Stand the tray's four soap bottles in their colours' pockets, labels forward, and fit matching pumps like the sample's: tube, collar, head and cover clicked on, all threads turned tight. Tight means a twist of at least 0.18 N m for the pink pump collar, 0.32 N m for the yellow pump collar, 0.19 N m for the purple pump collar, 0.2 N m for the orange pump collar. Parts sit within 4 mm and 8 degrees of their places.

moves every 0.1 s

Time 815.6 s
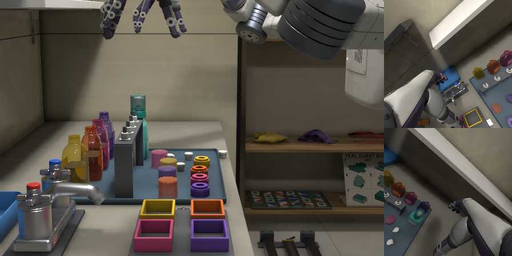C511 R480511645500600500400500500096t515488623i521606624m504606625r487607622l472604602e547509699 L478509523500600500600500500096t515512623i521394624m504394625r487393622l472396602e544502464

hold
hold
Li501500500r500511501l500502501
Li502500500m501500500r500542494l502524507
Li502500500m502500500r502563467l506554496
Lr503549448l507560468
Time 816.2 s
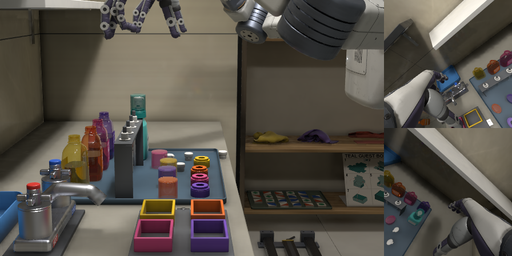C511 R480511645500600500400500500096t515488623i521606624m504606625r487607622l472604602e547509699 L478509523500600500600500500096t515512623i523395624m505394625r488439612l474425609e544502464

Ll505537455
Lr501503481l501510466
Ll500500486
Lr500500495l500499494
R500497500 L500497500
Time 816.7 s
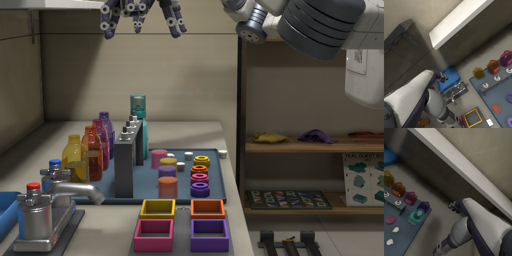C511 R480511645500600500400500500096t515488623i521606624m504606625r487607622l472604602e547509699 L478509523500600500600500500096t515512623i523394624m506394625r490460568l479461561e544502464

R500490500e500491500 L500490500e500491500
R500481500e500482500 L500481500e500481500
R500474500e500474500 L500474500e500474500
R501472500e500472500 L501472500e500473500
R500472500e499473500 L500472500e499474500
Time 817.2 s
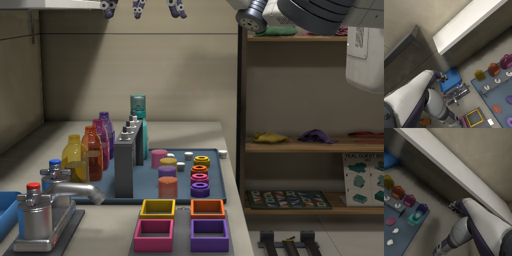C511 R480500645500600500400500500096t515488623i521606624m504606625r487607622l472604602e547500699 L478499523500600500600500500096t515512623i523394624m506394625r490460566l479461560e544493464

R500477500e500476500 L500476500e500475500
R500484500e501482501 L500484500e501481499
R500493500 L500494500
R500499500 L500499500
hold
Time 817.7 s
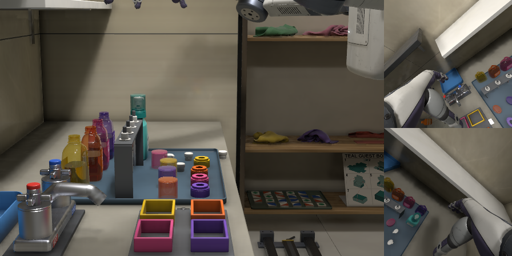C511 R480495645500600500400500500096t515488623i521606624m504606625r487607622l472604602e547493699 L478493523500600500600500500096t515512623i523394624m506394625r490460566l479461560e544486464

hold
hold
hold
B500492492
B500477477
B500460461
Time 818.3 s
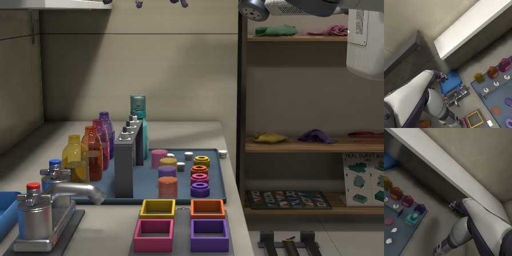C511 R482495649500600501400500502096t515488623i521606624m504606625r487607622l472604602e550493704 L476494528500600501600500498096t515512623i523394624m506394625r490460566l479461560e541486469

B501450451
B502450450
B503459459
B503475475
hold
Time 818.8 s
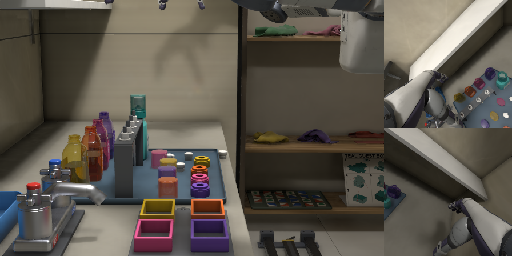C511 R493496695500600499401500517096t515488623i521606624m504606625r487607622l472604602e569493736 L471493575500600499599500483096t515512623i523394624m506394625r490460566l479461560e525486505

hold
hold
hold
hold
hold
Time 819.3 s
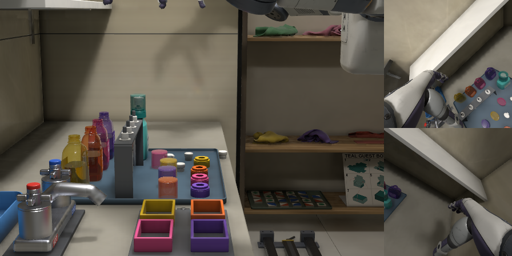C511 R494495693500600500401500517096t515488623i521606624m504606625r487607622l472604602e569493735 L470493574500600500599500483096t515512623i523394624m506394625r490460566l479461560e526486504

hold
hold
hold
hold
hold
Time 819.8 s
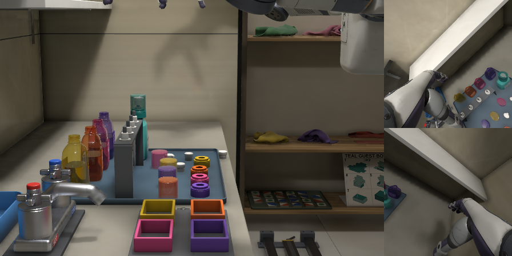C511 R493495693500600500401500517096t515488623i521606624m504606625r487607622l472604602e569493735 L470493574500600500598500483096t515512623i523394624m506394625r490460566l479461560e526486504

L499503505t500490501i500514501m500511500
L496509509t500488501i500515501m500512500
L492521517500501500500t500486501i501512500m500512500
L487532526t500488500i501511500m500512500
L482542534500501500500t500488500i500512500m500512500
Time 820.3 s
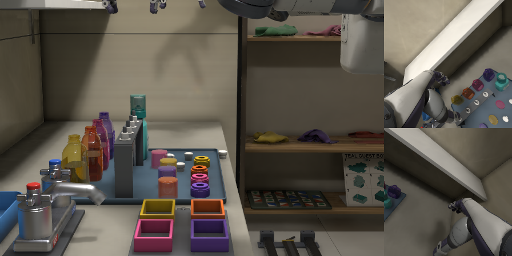C511 R494495693500600500401500517096t515488623i521606624m504606625r487607622l472604602e569493735 L468498578500600500598500482075t515498624i524410625m506407625r490460566l479461560e523489508

L478546540500502501500t500488500i500512500m500512500
L476546542t500489500i500510500m500512500
L474545543500502501500t500490500i500505500m500505500
L474543543501502501500t500498500i500503500m500505500e487516534
L474543543501503501500t500497500m500503500
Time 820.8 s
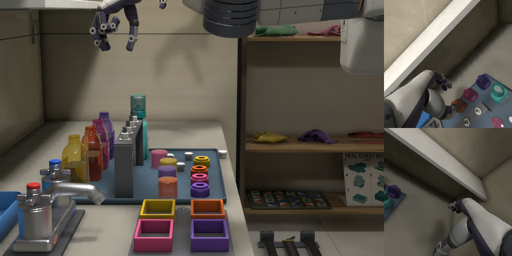C511 R493495693500600500401500517096t515488623i521606624m504606625r487607622l472604602e569493735 L457521599500600500598500479041t515481625i524426625m506424625r490460566l479461560e516498523

L474542544500503502500t500496499i500504499m500503499l500500499
L475543545500502502500t501482496i499510498m500509497r500500498l500500498
L477544544500502502500t500494499i500503499m500504499r500500499l500500499
L481547543t500504501i500496501m500498501r500500501l500500501
L489546536500502501500
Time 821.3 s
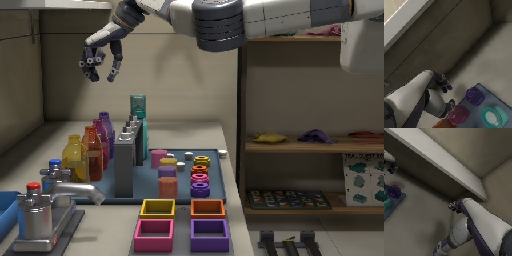C511 R493495693500600500401500517096t515488623i521606624m504606625r487607622l472604602e569493735 L445542620498600500597502475028t515473623i524431625m506430624r490460565l478461559e513506543

L496543528e501516526
L500534516
L500525508501500501500t500501500
L500513502
L500506500
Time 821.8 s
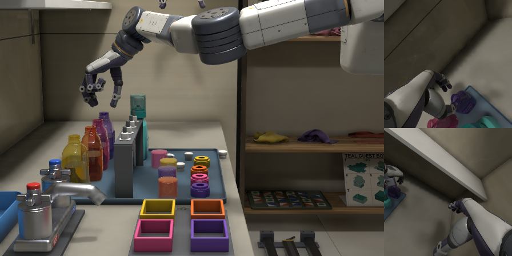C511 R494495693500600500401500517096t515488623i521606624m504606625r487607622l472604602e569493735 L445557628498600501597502474037t515479624i524427625m506427625r490460567l478461560e513512550

hold
hold
hold
L500506499
L501512499t500495500i500505500m500505500
L501518499
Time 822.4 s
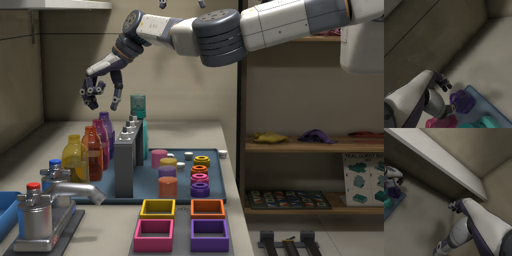C511 R494495693500600500401500517096t515488623i521606624m504606625r487607622l472604602e569493735 L445558628497600501597503474037t515479624i524427625m506427625r490460567l478461560e514513550

L500517500i500505500m500505500
L500513500t500496500i500505500m500505500
Li500505500m500505500
Lt500496500i500506500m500505500
Lt500496500i500506500m500505500
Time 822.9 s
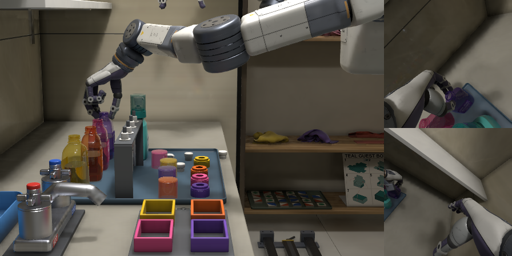C511 R493495693500600500401500517096t515488623i521606624m504606625r487607622l472604602e569493735 L445564628497600501597503474020t515472624i524437626m506437625r490460567l478461560e515516550

Lt500501500i500504500m500505500
Lt500499500m501500500
Lt501487497i499506498m500504498r500499498l501500499
Lt502476492i498510496m500508496r500500497l501500497
Lt503471488i498514494m499512494r500500497
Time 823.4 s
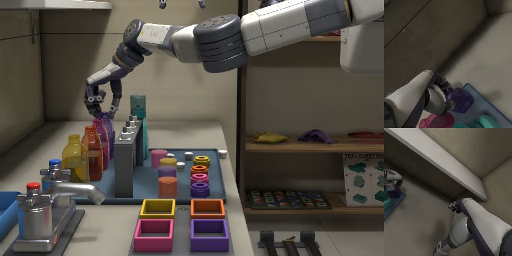C511 R493495693500600500401500517096t515488623i521606624m504606625r487607622l472604602e569493735 L445564628497600501597503474016t515470624i524439626m506439625r490460565l479461559e515516550

L500495500t503473489r500500497l501500497
L501486500t503473489i497516494m499514493r500500497
L502470499m500514494r500500497l501500498
L504453495r500500497l500500498e494477491
L507440489e494471484
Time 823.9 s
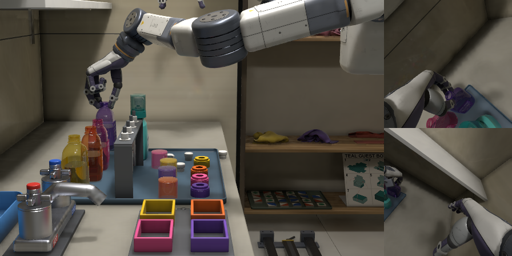C511 R493495693500600500401500517096t515488623i521606624m504606625r487607622l472604602e569493735 L445555627497600501597503474015t515469624i525439626m507439625r491460560l479461555e513512548

L512435481r500500497l500500498e496470476
L518439471
L523446460
L527458450r499499499l500499499
L529468443
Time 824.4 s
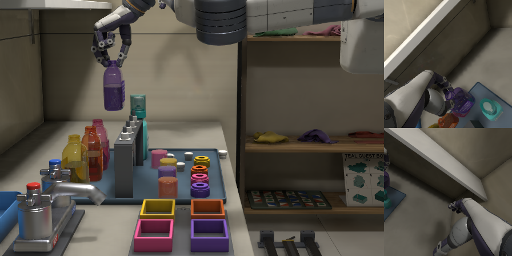C511 R493495693500600500401500517096t515488623i521606624m504606625r487607622l472604602e569493735 L454528613497600501597503474015t515469624i525439626m507439625r490460558l479461552e514501532

L530479438e521494440
L531488435500501499500r500498499l500499499e528495436
L530496434
L530501434
L529504434
